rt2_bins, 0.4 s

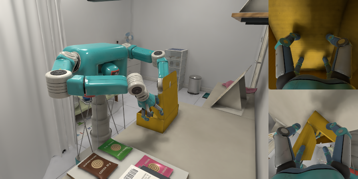R 528 -170 945, 9 63 -77, -99 15 0, 90, tips 0 -51 123, 51 0 123, 0 52 123, -44 0 123. L 506 -3 815, 1 0 -100, 69 72 0, 89, tips 0 51 123, 52 0 123, 0 -51 123, -51 0 123. Base. Camera 857 -855 1327, -51 79 -34, 84 55 2

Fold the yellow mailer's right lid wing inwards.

0 132 164 127 129 128 57 74 128 128 128 128 128 128 128 128 128 125 128 128 128 128 128 128 128 128 75 128 128 128 127 128 129 128 128 128 128 128 128 128 128 128
